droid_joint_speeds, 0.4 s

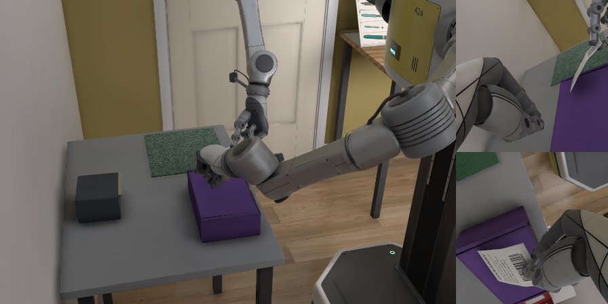R joints 99 43 -137 117 -7 -19 -36, 577 -30 150, 72 58 -38, -48 2 -88, 0, tips 19 53 131, 17 67 134, 7 47 69, -11 45 62. L joints 72 60 -104 92 12 16 65, 673 143 159, 14 -32 -94, -39 85 -35, 0, tips 18 -45 134, 18 -58 136, 7 -47 74, -11 -44 65. Torso joints 757. Base. Camera 870 1214 898, -18 -84 -52, -98 22 0

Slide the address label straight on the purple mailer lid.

[0.15, -0.46, 0.01, -0.10, 0.39, -0.27, 0.19, 0.99, 0.000, 0.000, 0.000, 0.000, 0.000, 0.000, 0.000, 0.000, 0.000, -0.003, 0.005, -0.002, 0.00, 0.00, 0.00, 0.00, 0.00, 0.00, 0.00, 1.00, 0.000, 0.000, 0.000, 0.000, -0.004, 0.001, 0.000, 0.000, 0.000, 0.000, 0.000, 0.000, 0.000, 0.000, 0.000, 0.000]
